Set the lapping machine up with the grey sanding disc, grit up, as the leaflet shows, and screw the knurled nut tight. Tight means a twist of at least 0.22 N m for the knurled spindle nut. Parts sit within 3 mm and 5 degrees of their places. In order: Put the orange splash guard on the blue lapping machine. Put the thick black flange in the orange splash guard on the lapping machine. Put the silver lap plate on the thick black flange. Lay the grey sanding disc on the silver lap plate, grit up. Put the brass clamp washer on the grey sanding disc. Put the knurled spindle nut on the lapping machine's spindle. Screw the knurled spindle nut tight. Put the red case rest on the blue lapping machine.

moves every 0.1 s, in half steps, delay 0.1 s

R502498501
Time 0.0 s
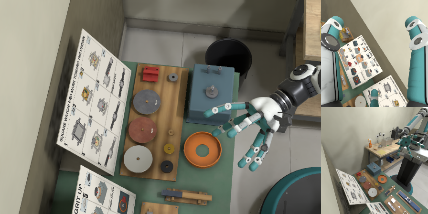C564 R537812377420515442446523581158t500410647i585472647m553573647r447573647l415472647e666744386

B503499497
B512498491
B524496483
B534495475
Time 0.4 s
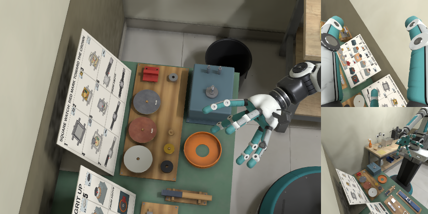C564 R535812381419515443447522582158t500410647i585472647m553573647r447573647l415472647e664744387

B541493470
B544492468
B543492468
R505498503 B538493471
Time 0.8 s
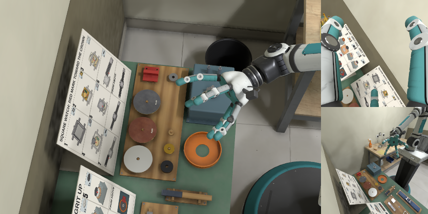C564 R517812402414515451455523586158t500410647i585472647m553573647r447573647l415472647e648744395

B531495477
B521497484
hold
hold
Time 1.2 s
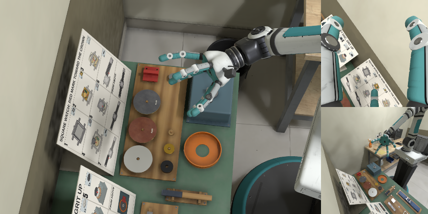C564 R507813417411515456460523589158t500410647i585472647m553573647r447573647l415472647e636744402

hold
hold
hold
hold
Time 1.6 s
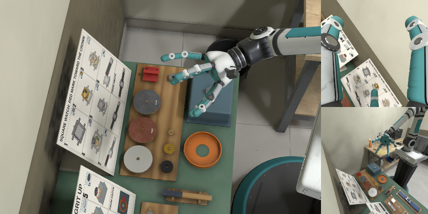C564 R508812416411515457460523589158t500410647i585472647m553573647r447573647l415472647e636744402

hold
hold
R505516503505498494500t500501500i499500500m499499500r501499500l501500500
R509536505512496486500t500505500i495502500m497496500r503496500l505502500
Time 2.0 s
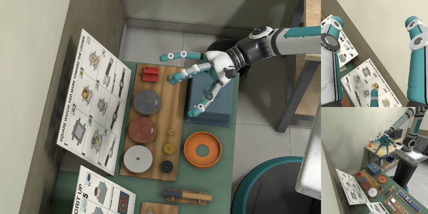C564 R508813416411516456460522589158t500410647i585472647m553573647r447573647l415472647e636744402

R512554506514492480500t500508500i492503500m495494500r505494500l508503500
R515564505519490476500t500504500i496501500m497497500r503497500l504501500
R515570505523490473500t500503500i496501500m498497500r502497500l504501500
R515570505523488473500t500502500i497501500m498497500r502497500l503501500
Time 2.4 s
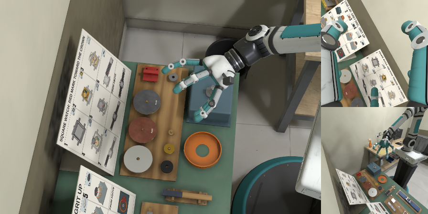C564 R511826416418536455458517589150t500417647i579474647m548567647r452567647l421474647e633744404

R515570505523488476500
R513570505523486476500i501500500m501500500r499500500l499500500
R514568503523484476500t500505501i492503501m495493501r505493501l508503501
R514568503523484476500t500500499i500500499m500500499r500500499l500500499
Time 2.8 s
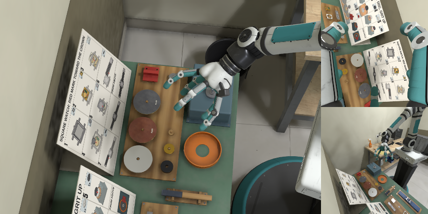C564 R514845417434560455450509586143t500420647i576476647m547564647r453564647l424476647e626744408

R513568505524484479500t500501500i498501500m499498500r501498500l502501500
R513568505524484479500i503499499m502503499r498503499l497499499
R514568503524482479500
R514568503525480481500
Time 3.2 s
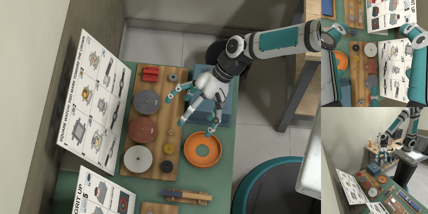C564 R517859418449576460442504581141t500421647i574476647m546563647r454563647l426476647e620745410

R514568503524480483500
R514568503524480483500
R514568503524478483500
R514568503523478485500
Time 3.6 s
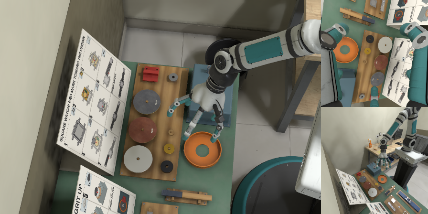C564 R520875419466588468429498571142t500421647i575476647m546564647r453564647l425476647e610747413

R514568503522476487500
R514568503522476487500
R514568503522474489500
R514568503522474489500
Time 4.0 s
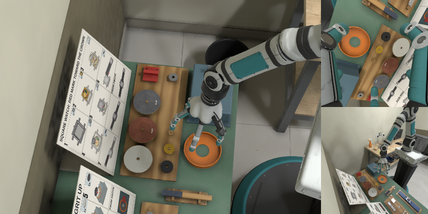C564 R523892419481596479417495555142t500421647i575476647m547564647r453564647l425476647e599752414

R514570503521474490500
R515572501520472492500
R517574502520470492500
R514574503517470493500
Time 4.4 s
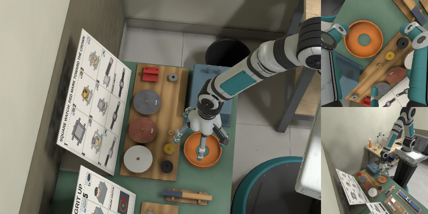C564 R526908420491599491406495535142t500421647i575476647m547564647r453564647l425476647e586758415

R514576503514472494500
R513574502511476492500
R510560503505486494500
R505542503503496495500
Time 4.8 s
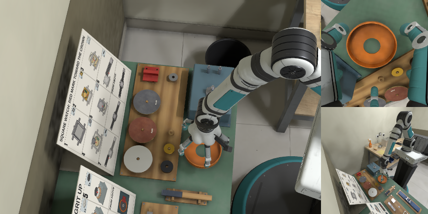C564 R528925421498600500401498515142t500421647i575476647m547564647r453564647l425476647e573768414

R504522502
R503506499500500500500
R504498500
R504496502
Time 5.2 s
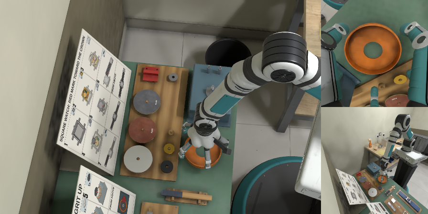C564 R529929421500600500401500514142t500421647i575476647m547564647r453564647l425476647e569773414

hold
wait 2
R504496502
hold
hold
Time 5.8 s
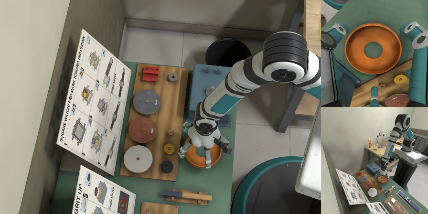C564 R529929421500600500401500515142t500421647i575476647m547564647r453564647l425476647e569773414

hold
R506516501
R508532502
R505534503
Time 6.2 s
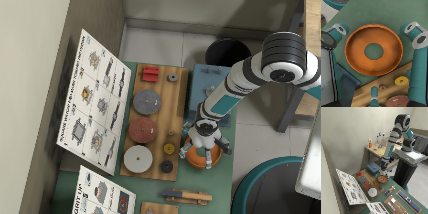C564 R529932421500600500401500515142t500421647i575476647m547564647r453564647l425476647e568774415

R504530502
R504526500
R503520499
R502512501
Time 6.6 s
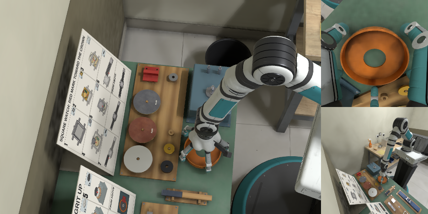C564 R530938421500600500401500515142t500421647i575476647m547564647r453564647l425476647e564779415

hold
R504498502
hold
hold
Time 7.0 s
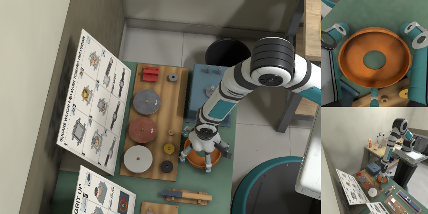C564 R530939421500600500401500515142t500421647i575476647m547564647r453564647l425476647e563780416

hold
Rt500504500i497501500m498497500r502497500l503501500
Rt500506500i495501500m497496500r503496500l505501500
Ri495501500m497496500r503496500l505501500
Ri495502500m497496500r503496500l505502500
Ri495502500m497496500r503496500l505502500
Rt500501500i495502500m497496500r503496500l505502500
Rt500502499i495502500m497496500r503496500l505502500
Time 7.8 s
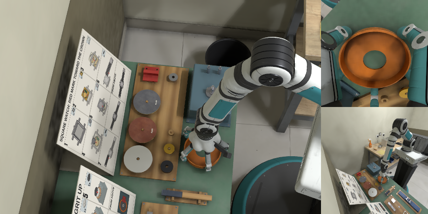C564 R530939421500600500401500515128t500427647i567478646m542558646r458557646l433478646e563780416

Ri499500500m500500501r501500500l501500500
Rt500503501i493502501m496494501r504494501l507502501
Rt500508501i486504501m491488501r508489501l513504501
Rt500511501i481506500m488483500r512484500l519506500
Rt500511501m489485500l518506500
hold
R502492501
R502480501
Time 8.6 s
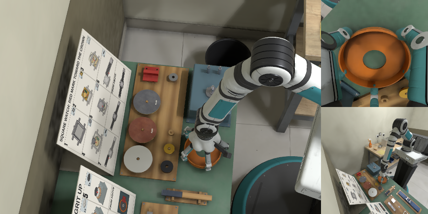C564 R530939421500600500401500515125t500428647i566478647m541556647r459556647l434478647e563780416

R504466502
R503452504500504500500
R503434511500508500500
R506416523498512499500
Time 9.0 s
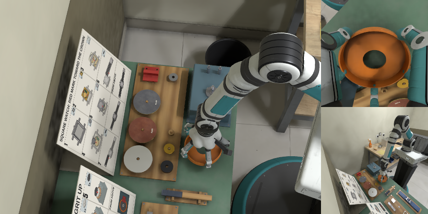C564 R530931422500600500401500517125t500428647i566478647m541556647r459556647l434478647e567775415

R511408539498514499500
R515412555500514500500
R515422568500512500500
R516434578500512500500
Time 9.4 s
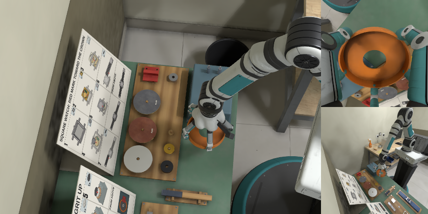C564 R532912431499600500404500526125t500428647i566478647m541556647r459556646l434478647e581762417

R519446586500514500500
R520460593501514498500
R522478599501514498500
R522494601500514500500
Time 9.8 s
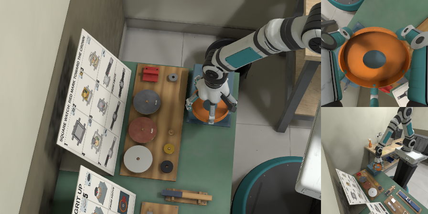C564 R536901451500600499407500536125t500428647i566478647m541556647r459556646l434478647e591757423

R520516584500512500500
R514544556503510499500
R506554528
R503548508
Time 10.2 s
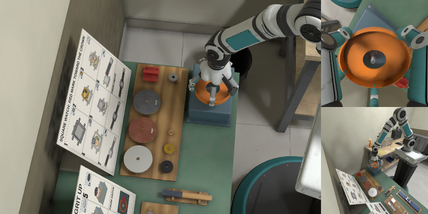C564 R539908467500600499410500544125t500428647i566478647m541556647r459556646l434478647e590761433

R503532499
hold
R503500499
hold
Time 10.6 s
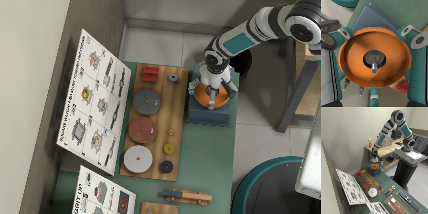C564 R539913467500600500410500544125t500428647i566478647m541556647r459556646l434478647e586765436

hold
R502500501
R501504503
R503506504
R503508504
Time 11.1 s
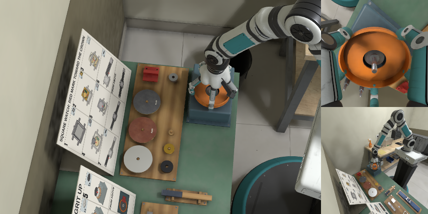C564 R539914467500600500410500544125t500428647i566478647m541556647r459556646l434478647e585766436

R502508501m488487500r512487500
R503508499
R503506499
R503506499
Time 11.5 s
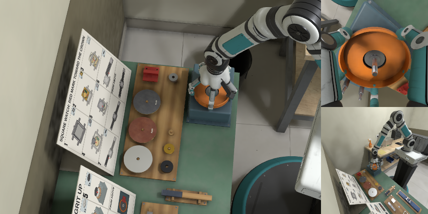C564 R539916468500600500410500544125t500428647i566478647m541556647r459556646l434478647e584767437

R503508499
R502508501
R502506501
hold
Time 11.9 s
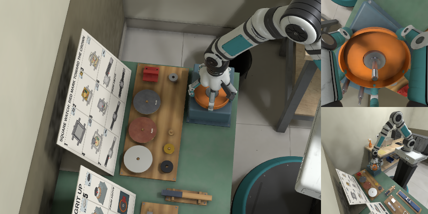C564 R539918468500600500410500544125t500428647i566478647m541556647r459556646l434478647e583768438

hold
R502498501
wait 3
Rt500507501i489503501m493492501r507492501l511503501
Rt500501500i498501500m499499500r501499500l502501500
Rt500499500i501500500m500501500r500501500l499500500
Rm500501500r500501500
Rt500499500r500501500l499500500
Rt500499500i501500500m500501500r499501500
Rt500496500i504499500m502503500r497503500l496499500
Rt500494500i508497500m505507500r495506500l492497500
Rt500492500i510497500m506509500r494508500l489497500
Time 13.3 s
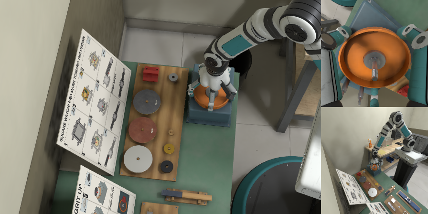C564 R539918468500600500410500544131t500425647i569478646m543559647r457558646l432478647e583768438

Rt500493500i508497500m505507500r495508500l491497500
Rr497505500
hold
hold
